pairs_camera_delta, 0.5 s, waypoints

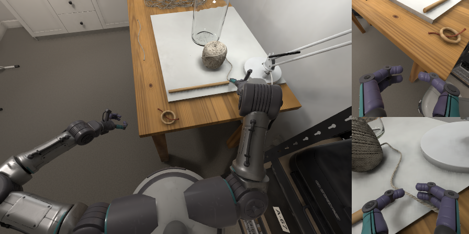R 295 -174 729, 12 -45 89, 97 26 0, 16, tips 0 -14 84, 8 13 84, -8 14 85. L -216 11 629, 49 -22 85, 78 55 -30, 21, tips 0 17 84, 8 -15 85, -8 -15 85. Camera 1353, 0 -47 -88

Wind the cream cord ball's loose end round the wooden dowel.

R: position x=+1 y=-10 z=-17 rotation rx=-21.6 ry=+3.2 rz=+6.0 grip=+2 thumb thumb_x=+0 thumb_y=-1 thumb_z=+0 index index_x=+0 index_y=+2 index_z=+0 middle middle_x=+0 middle_y=+1 middle_z=+0 | L: position x=+0 y=+0 z=+0 grip=+1 thumb thumb_x=+0 thumb_y=+0 thumb_z=+0 index index_x=+0 index_y=+0 index_z=+0 middle middle_x=+0 middle_y=+0 middle_z=+0
